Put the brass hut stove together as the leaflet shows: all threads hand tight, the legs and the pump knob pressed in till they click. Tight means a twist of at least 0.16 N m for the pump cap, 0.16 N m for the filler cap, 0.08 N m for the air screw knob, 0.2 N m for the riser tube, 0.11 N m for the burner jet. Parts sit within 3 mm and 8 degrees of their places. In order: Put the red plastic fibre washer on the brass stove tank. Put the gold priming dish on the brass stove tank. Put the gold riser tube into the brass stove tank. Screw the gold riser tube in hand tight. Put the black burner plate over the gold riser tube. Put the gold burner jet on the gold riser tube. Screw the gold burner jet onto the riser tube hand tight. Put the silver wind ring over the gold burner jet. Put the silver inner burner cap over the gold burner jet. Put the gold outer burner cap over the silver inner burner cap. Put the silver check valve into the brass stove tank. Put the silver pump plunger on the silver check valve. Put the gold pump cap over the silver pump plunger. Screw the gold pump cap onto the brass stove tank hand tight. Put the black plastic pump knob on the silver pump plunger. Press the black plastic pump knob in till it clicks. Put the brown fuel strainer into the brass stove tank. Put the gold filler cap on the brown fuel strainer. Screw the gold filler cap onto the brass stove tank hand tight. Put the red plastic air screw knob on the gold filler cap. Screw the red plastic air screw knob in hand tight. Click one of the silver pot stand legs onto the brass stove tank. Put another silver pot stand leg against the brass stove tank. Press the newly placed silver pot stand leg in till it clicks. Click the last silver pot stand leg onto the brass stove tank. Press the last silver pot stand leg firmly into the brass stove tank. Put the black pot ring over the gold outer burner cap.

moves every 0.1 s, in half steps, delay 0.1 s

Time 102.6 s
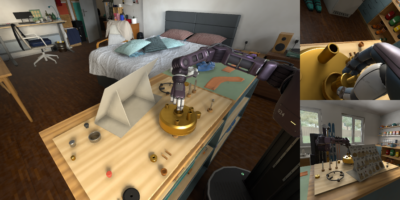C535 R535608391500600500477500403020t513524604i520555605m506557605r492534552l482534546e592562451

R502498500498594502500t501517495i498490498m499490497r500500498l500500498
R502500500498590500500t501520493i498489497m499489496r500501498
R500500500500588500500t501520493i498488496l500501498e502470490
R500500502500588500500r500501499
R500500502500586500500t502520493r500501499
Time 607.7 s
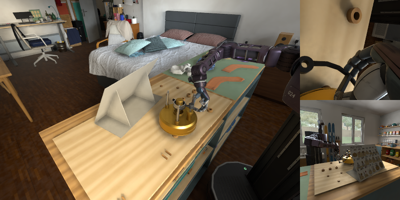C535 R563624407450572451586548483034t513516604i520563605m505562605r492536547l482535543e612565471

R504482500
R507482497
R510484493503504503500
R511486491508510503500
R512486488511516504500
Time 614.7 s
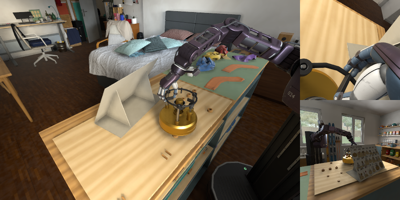C535 R521592387513599505405514471035t513515605i520562605m505562605r492536547l482535543e591532431

hold
Rt500506499i500497499m500497499
Rt501500500i501500500m500499500
Rt500498500i500502500m500502500
Rt500496500i500504500m500504500
Rt500492500i500509500m500509500r500500501l500500501
R501500497t500493500r500500503l500499503
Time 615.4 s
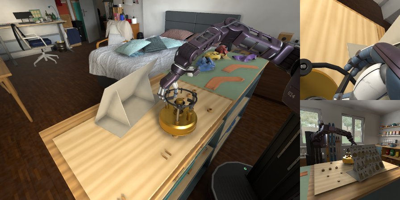C535 R521592387513599505405514472040t513512605i520565605m505565605r492536547l482535543e591532431

Rt500496500i500504500m500505500r500499503
Rr500498505l500498504
R504488498t500501500r500498504
R504466498r500500503l500500502
R501440508500504504500r500500502l501500501
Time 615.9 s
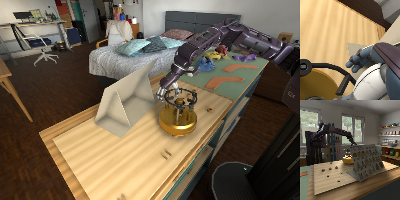C535 R521592387513599505405514472053t513506605i520572605m505572605r492534552l482533548e591532431

R499418529499512507500r500500502l501500501
R498426531497512508500e523464518
R501462517l500500501
Rl500500501
R500500496
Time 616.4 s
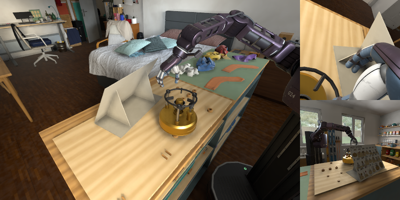C535 R521576392509600502403509477052t513507605i520572605m505572605r492534555l482533549e595525434

hold
R501484522501508506500t500504500i500495500m500495500
R496460565498524516500
R491444600496536526500i500495500m500495500e540484566
R491448613498540529500t499500500i500499500m500499500e539500575
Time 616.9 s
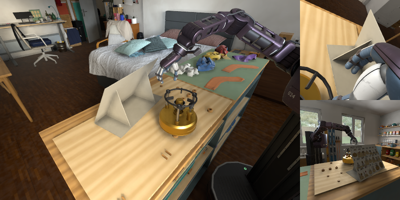C535 R519573398504600502401504485046t513510605i520568605m505568605r492534555l482533550e597523438

R490460616500542530500t500507499i500496499m500496499r500500499l500500499e537508569
R488468617503544531500t500502500i500499500m500499500r500499500l501500500e533514560
R487476615505544531500t500509499i499495500m500495499
R486482618509544531500t500499500i500501500m500501500l500500501e522524545
R487492615510542528500
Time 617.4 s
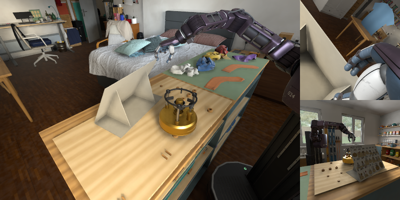C535 R515562429477597506406476523037t513515604i520564605m505564605r492534555l483533550e607525455

R487502610512542527500m500502501
R491516585511534521500e500534520
R496528545507518512500e496536515
R497526519504508505500
R500512504
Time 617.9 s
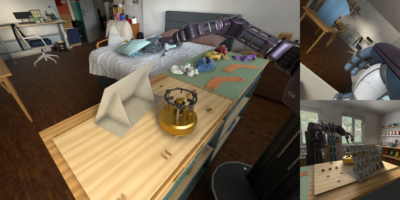C535 R512564455462590523424456547039t513513604i520565605m505566605r492533555l482533550e609533462

hold
hold
R503498497
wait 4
R495516502
R488536507
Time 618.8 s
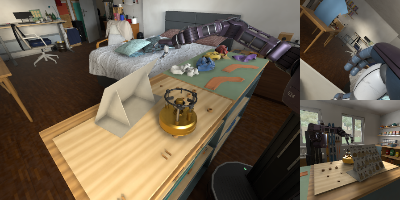C535 R512566455462589524425455548039t513513604i520565605m505565605r492533555l482533550e608534462

R486540508
R488534507
R495520502
hold
hold
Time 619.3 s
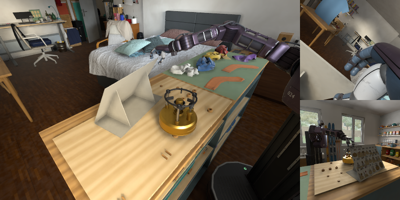C535 R508575458462589524425455548039t513513604i520565605m505565605r492533555l482533550e606538462

hold
R499502503t500505500i500495500m500495500
R497506503
Rt500505500m500495500
R502498499t500504500i500496500m500494500
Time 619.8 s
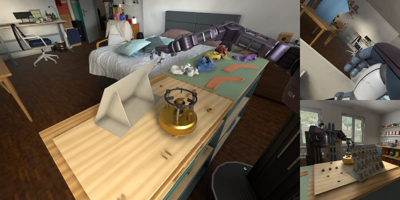C535 R508576458462589524425455548033t513516604i520562605m505562606r492533555l482533550e606539461

Rt500504500i500496501m500495500
Rt500504500m500494500
Rt500504500i500495500m500494500
Rt500504500i500493500m500494500
Rt500504500i500493500m500494500
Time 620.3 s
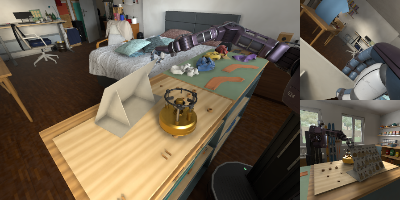C535 R508576458462589524425455548022t513521605i520557606m505555606r492533555l482533550e606539462

Rt500504500i500494500m500494500
Rt500505500i500493500m500494500
Rt500505500i500493500m500494500
Rt500505500i500493499
Rt499505500m500499499
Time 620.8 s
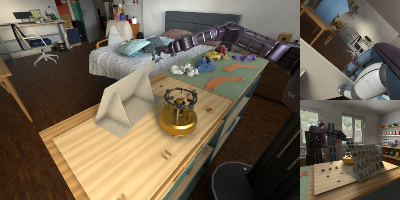C535 R508576458462589524425455548004t513528605i520546606m505545606r492533555l482533550e606539462

Rt499505500
Rt500504499i499496499m500496498
Rt501508497i498494498m500494498r500501498l500500498
Rt501510496i497492497m499493497r500500497l501500498
hold
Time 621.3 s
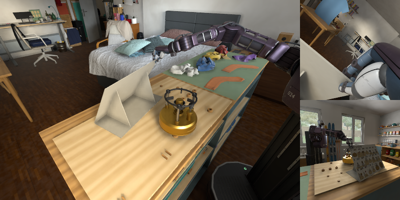C535 R508576459462589524425455548000t513531605i521543606m506543606r492534554l482533549e606539462

Rr500500498l501500498
Rt502510496i498494498r500500498
R507496490500502500500r500500498l500500498
R512496484501506502500
R515494478501506502500m500495498r500500498l500500498
R515494478500506500500
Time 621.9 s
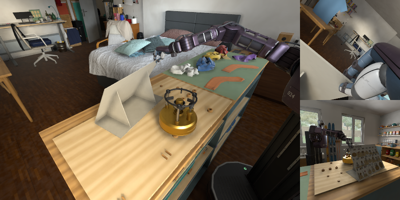C535 R509576457462589525426455549000t513531604i519542606m504542605r492533551l482533546e605539461

R515496478500506500500
R515496480500506500500t502512496i499496498m500496498r500501498l500501498e497488493
R515496478500506500500
R515498478500506500500
R515500478500506500500
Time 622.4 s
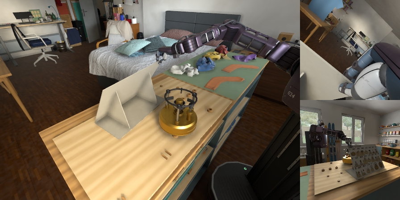C535 R512575452463589527429454554000t512530604i519541605m505542605r492534548l482534544e605537460

R513500479500506500500m500497498r499501499l500501499
R513500479500506500500
R512500482500506500500
R508500488
hold
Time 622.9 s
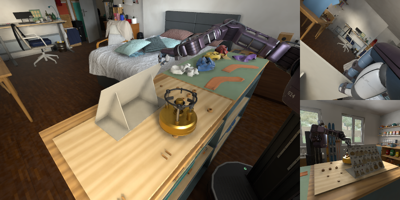C535 R515576447465589529432454557000t512530604i519541605m505542605r491535547l482535543e604536458

R503500497
hold
Rt501509497i500498499m500498499r500501500
Rt500503499i500499500m500499500
Rt500499500i500501500m500501500r500499500
Rt500497500i499503501m500503500r500499500
Rt500495500i500505501m500505500
Rt500484500i500523500m500519500r500500503l501498502
Rt500481500i501530497m500519500r500499503l500498505
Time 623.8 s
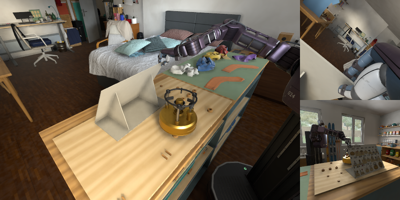C535 R515576447465589529432454557007t512526604i519545606m505547605r491535547l482535543e603536458

Rt500487500i500520498m500518500r500499506l500499503
Rl500500502
Ri500499501l501500501
Rr500500502
Rr500500502l500500501
Rl500500501
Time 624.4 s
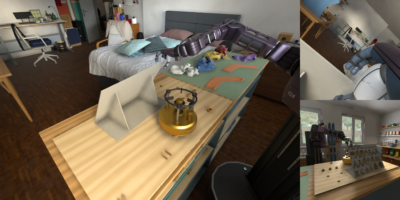C535 R515576447465589529432454557045t512510605i520568606m506568606r492533554l482533547e603536458

Rl500500501
Rl500500501
Rl500500501
R503496497l500500501
R509482492l501500501
R518468490l501500501
R532458503
R544456520
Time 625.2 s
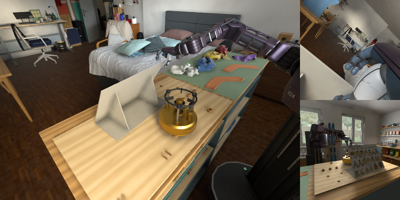C535 R517573446465589529432454557044t512510605i520567606m506568606r492533555l482533549e604535458

R541464528e540484533
R534474527
R519486514
hold
hold
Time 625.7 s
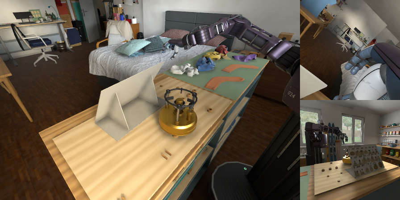C535 R525565452465589529432454557044t512510605i520567606m506568606r492533555l482533550e613532465

hold
hold
hold
hold
hold
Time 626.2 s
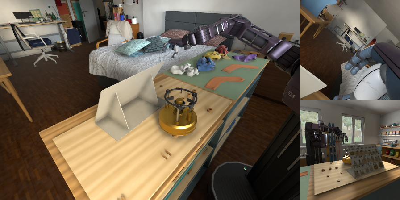C535 R525565452465589529432454557044t512510605i520567606m506568606r492533555l482533550e613532465

hold
hold
hold
hold
hold
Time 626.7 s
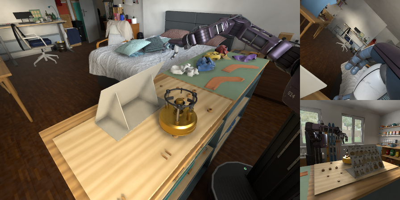C535 R525565452465589529432454557044t512510605i520567606m506568606r492533555l482533550e613532465

done
